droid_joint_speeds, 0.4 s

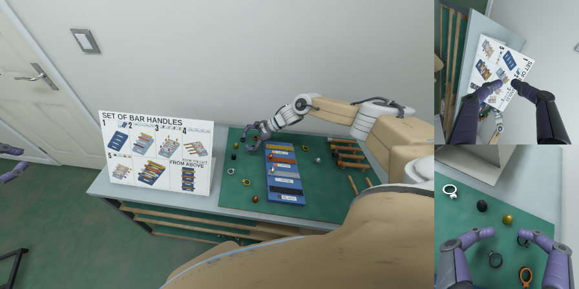R joints 55 57 -69 65 -48 22 107, 481 -366 860, 36 57 -74, 93 -28 23, 36, tips 0 -27 130, 0 25 131. L joints 121 71 -108 119 -46 6 -46, 463 271 1130, 55 -50 -67, 77 0 64, 14, tips 0 16 146, 0 -15 147. Torso joints 545. Base. Head -26 49. Camera 88 -35 1412, 59 -29 -75, -44 -90 0

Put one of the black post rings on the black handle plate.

[0.82, -0.95, -1.00, -0.81, -0.57, -0.63, -0.95, 0.72, 0.000, 0.000, 0.000, 0.000, 0.000, 0.000, 0.01, 0.01, 0.00, 0.02, -0.01, 0.00, 0.01, 0.89, 0.000, 0.000, 0.000, 0.000, 0.000, 0.000, 0.000, 0.000, 0.000, 0.000, 0.00, 0.00]
